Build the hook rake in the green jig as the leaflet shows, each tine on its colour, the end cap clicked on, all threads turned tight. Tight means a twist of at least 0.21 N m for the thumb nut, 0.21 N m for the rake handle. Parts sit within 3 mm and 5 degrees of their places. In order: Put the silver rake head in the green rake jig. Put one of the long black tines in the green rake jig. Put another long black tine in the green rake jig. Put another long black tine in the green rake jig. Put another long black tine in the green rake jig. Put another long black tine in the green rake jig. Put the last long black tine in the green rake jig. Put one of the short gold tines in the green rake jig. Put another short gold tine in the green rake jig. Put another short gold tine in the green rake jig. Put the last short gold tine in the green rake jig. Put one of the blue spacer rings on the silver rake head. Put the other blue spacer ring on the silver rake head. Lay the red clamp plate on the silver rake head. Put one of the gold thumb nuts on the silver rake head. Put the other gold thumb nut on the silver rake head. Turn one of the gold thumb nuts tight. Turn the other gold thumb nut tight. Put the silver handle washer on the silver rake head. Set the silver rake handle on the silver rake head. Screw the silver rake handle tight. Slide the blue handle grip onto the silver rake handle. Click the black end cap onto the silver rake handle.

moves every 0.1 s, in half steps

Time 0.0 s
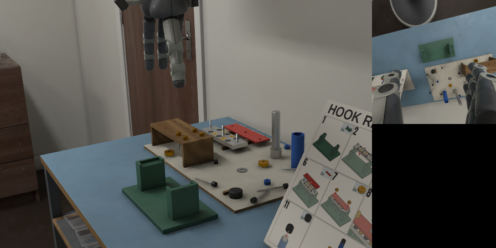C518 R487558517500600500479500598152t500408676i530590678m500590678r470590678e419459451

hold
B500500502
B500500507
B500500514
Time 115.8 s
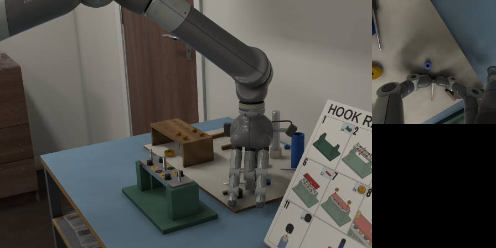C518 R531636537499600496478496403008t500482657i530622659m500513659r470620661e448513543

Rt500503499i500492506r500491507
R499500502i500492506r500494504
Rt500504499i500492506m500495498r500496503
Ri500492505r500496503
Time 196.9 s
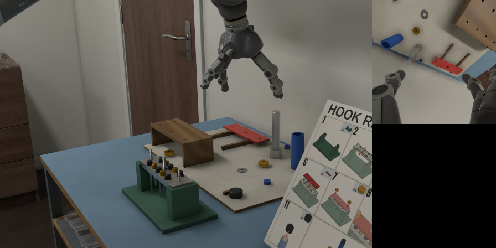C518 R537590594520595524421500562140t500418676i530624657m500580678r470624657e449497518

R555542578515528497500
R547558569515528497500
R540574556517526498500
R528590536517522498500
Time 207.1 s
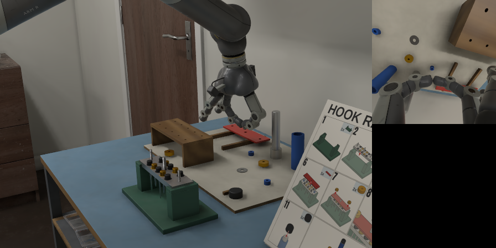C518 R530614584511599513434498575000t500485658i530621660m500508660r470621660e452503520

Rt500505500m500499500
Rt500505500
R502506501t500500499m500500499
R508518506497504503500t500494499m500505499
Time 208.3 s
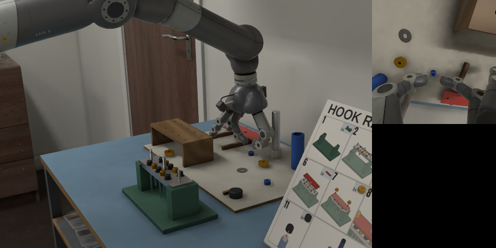C518 R535629587506600504442500582026t500474658i530625657m500523660r470624657e455523533

hold
R501518498
R501532498500502500500
R500534500
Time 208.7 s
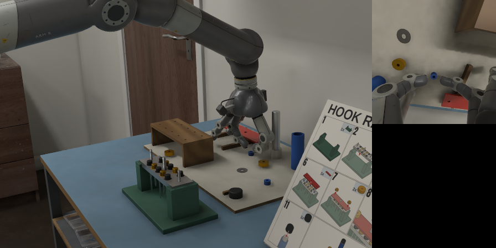C518 R535633587506600504443500582026t500474658i530625657m500523660r470624657e456525533

R500524500
hold
R500504500
hold
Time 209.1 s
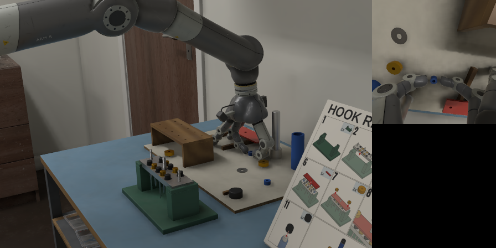C518 R535636587506600504443500582025t500474658i530625657m500523660r470624657e456527534

hold
Rt500506500m500496500
hold
Rm500496500
Rt500504500m500496500
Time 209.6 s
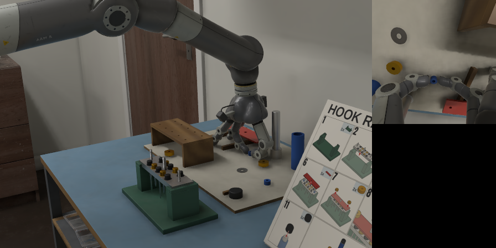C518 R535636587506600504443500582016t500479657i530625657m500519659r470624657e456527534

Rm500496500
Rt500498500m500496500
Rm500496500
Rt500500499i500498501m500499500r500499501
R500500500t500502499i500493506m500499499r500493506
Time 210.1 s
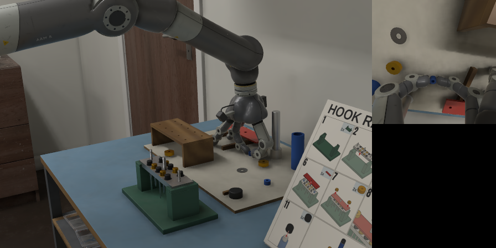C518 R535636587506600504443500582013t500479657i530624658m500515660r470624657e456527534

Ri500493506
Rt500503499i500492506m500498499r500492506
Rt500503500i500492506r500492506
Ri500492506r500492506
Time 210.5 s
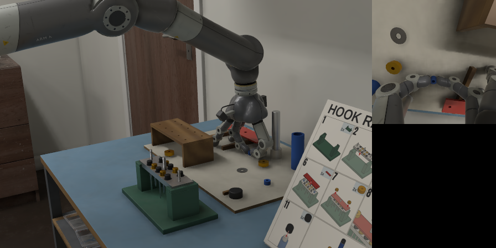C518 R535635587505600504443500582012t500481657i530619661m500516659r470615665e456527534

Ri500492506m500497499r500492505
Rr500493505
R501500498498500499500i500492506
R503492497i500492505r500494504
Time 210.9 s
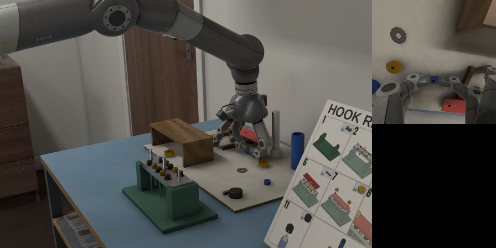C518 R535635588505600505443499582011t500481658i530615665m500515659r470610668e456527533

R504484498i500492505r500496502
R510478503i500492505r500498501
R516468506498502499500r500498501
R518458500
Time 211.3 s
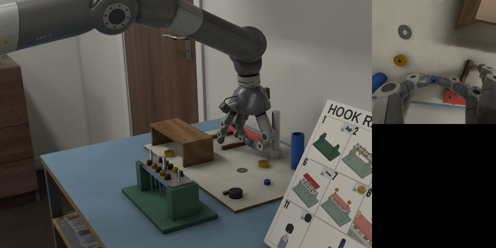C518 R538629588506600504443500582011t500481658i530606670m500515659r470606670e456527534

R503448484500502500500
R475442467500504500500
R454442452500504500500
R439448445500504500500
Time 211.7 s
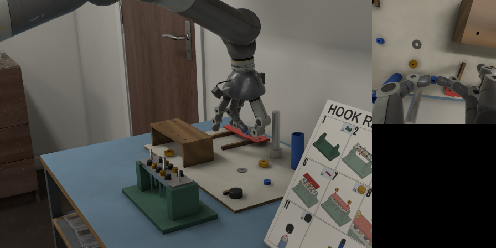C518 R531617580506600504446500584011t500481658i530606670m500515659r470605671e453511527

R433456443
R427462440500504503500
R424466438500504503500e460418444
R423470439499504502500e458426447
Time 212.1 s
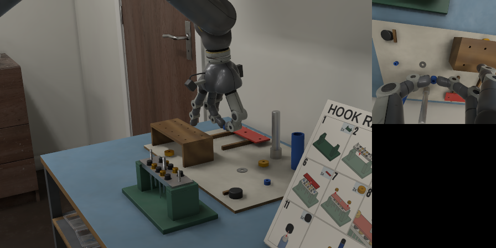C518 R517609568507600504448500585011t500481658i530606670m500515659r470605671e445489515

R422474441499504502500e452432455
R419478441500504503500e449436461
R419482441
R419486441500504503500
